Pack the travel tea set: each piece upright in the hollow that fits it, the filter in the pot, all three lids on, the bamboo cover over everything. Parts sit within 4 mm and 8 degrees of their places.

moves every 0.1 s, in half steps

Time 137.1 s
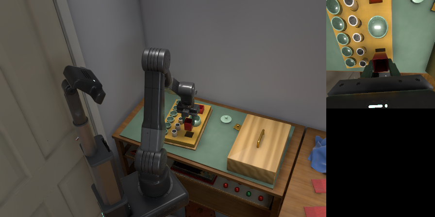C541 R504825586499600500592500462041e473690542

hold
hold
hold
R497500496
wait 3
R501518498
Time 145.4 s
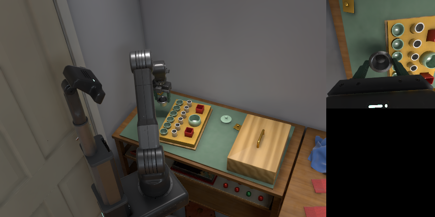C541 R471825637499600500592501461069e457707568

R594498435
R593498434
R593498434
R594498435
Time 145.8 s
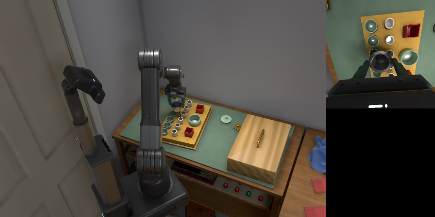C541 R492825623499600500592501462069e467701561

R591502438
R583502443
R566502454
R542502468
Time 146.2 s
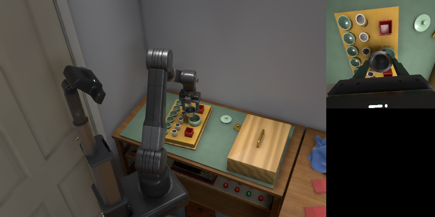C541 R509826611499600500592501462069e476699557

R524502481
R513502489
R506502494
hold
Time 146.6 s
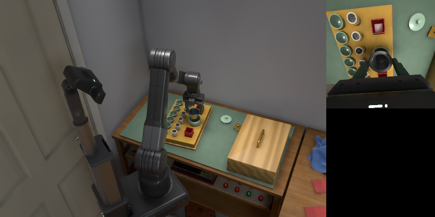C541 R513827609500600500592500462069e478700556

hold
R499498497
hold
R499506497
R499518497
R499526497
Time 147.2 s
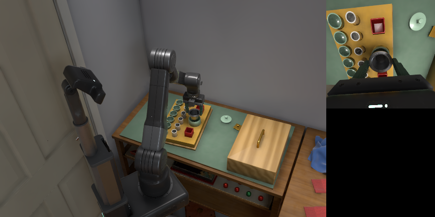C541 R513829609500600500592500461069e479701557

R499526497
R499528497
R499534497
R501530498
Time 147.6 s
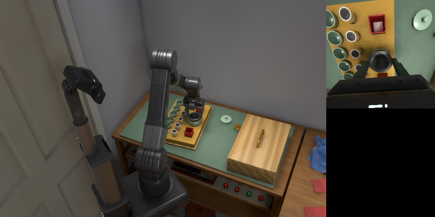C541 R513836608500600500592500461069e480704561

R500520500
R499508497
hold
R499498497
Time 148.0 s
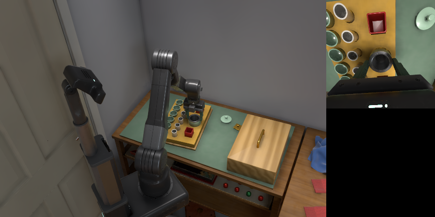C541 R513839608500600500592500462069e481706563

hold
hold
R499498497500498500514
R499498497500498500511
hold
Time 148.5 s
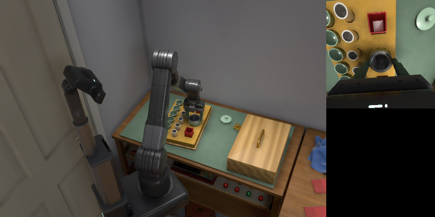C541 R513839608500600500593500462069e481706563

hold
hold
hold
R504486500
R512464502
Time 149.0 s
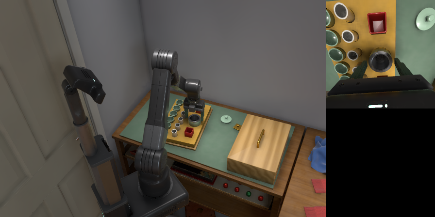C541 R513838608500600499593500462080e481705563

R534452505
R562454511
R586468517
R598484521
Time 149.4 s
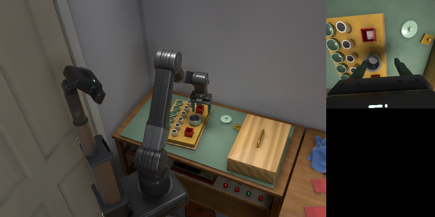C541 R523829611500600500593500462080e486704559

R602496521
R602500521
R599510519
R592528518
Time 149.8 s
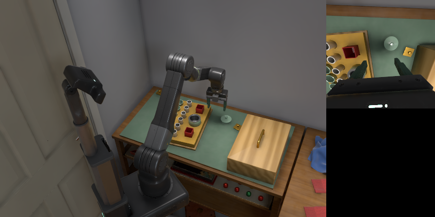C541 R545829616499600499593500462080e498713563

R574546515
R547560510
R523556503
R509540500
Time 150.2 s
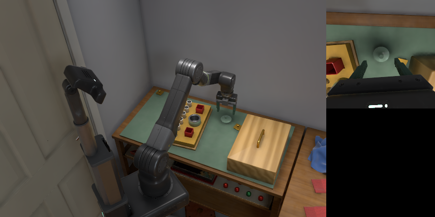C541 R559841619499600499593500462080e507725569

R503522499
R499512497
R499506497
hold
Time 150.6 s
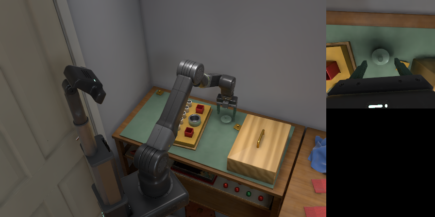C541 R560845619500600500593500462080e508727570

hold
hold
R499514497501500498460
R499530497501500498460
R498530499500500500460
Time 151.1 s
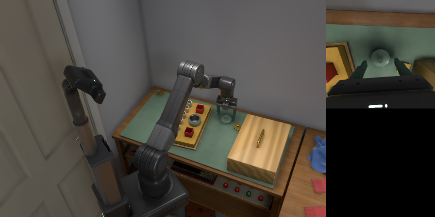C541 R560849619500600500593500462080e509729571

R498518499
R499508497502500501470
hold
hold
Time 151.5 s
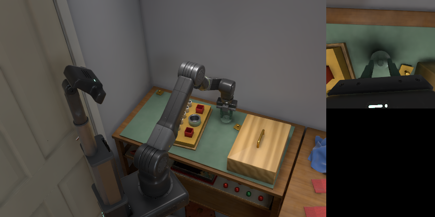C541 R560851619500600500593500462040e509731571

hold
hold
hold
hold
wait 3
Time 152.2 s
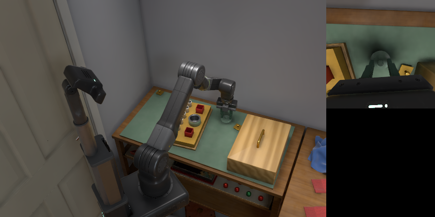C541 R560851619500600500593500462038e509731571

R499498497500500500472
hold
hold
hold
R499482497500500500493
